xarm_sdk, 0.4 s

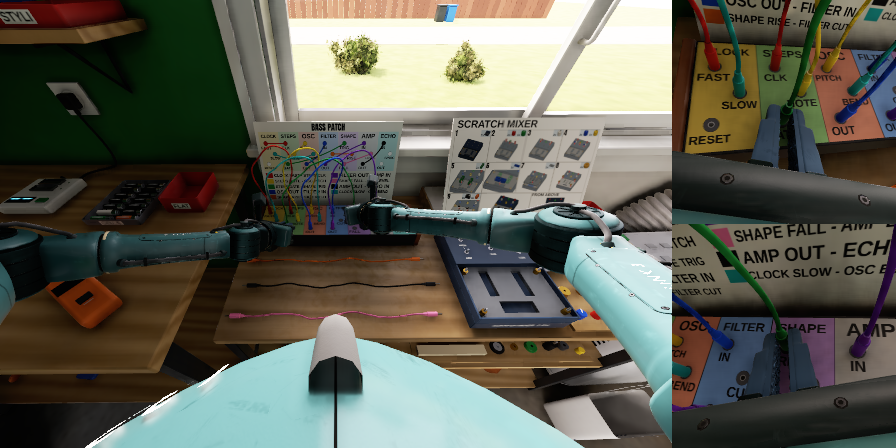R 641 -58 78, 78 22 -58, 27 -96 0, 10. L 570 144 77, 79 -20 -58, -25 -97 -1, 9. Base. Head 0 46. Camera 107 0 560, 70 0 -72, 0 -100 0
right.set_servo_cartesian([641.0, -58.1, 77.9, 180.0, -54.5, 15.5])
right.set_gripper_position(75)
left.set_servo_cartesian([569.5, 144.0, 76.9, -179.3, -54.2, -15.2])
left.set_gripper_position(72)
base.move(0.0, 0.0, 0.0)
head.move(-0.1, 45.9)

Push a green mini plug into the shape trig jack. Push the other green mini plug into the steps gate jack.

right.set_servo_cartesian([638.7, -59.3, 61.5, 180.4, -53.0, 15.2])
right.set_gripper_position(1)
left.set_servo_cartesian([569.0, 144.9, 60.9, -179.5, -52.9, -15.0])
left.set_gripper_position(2)
base.move(-0.1, 0.0, 0.0)
head.move(0.0, 45.8)
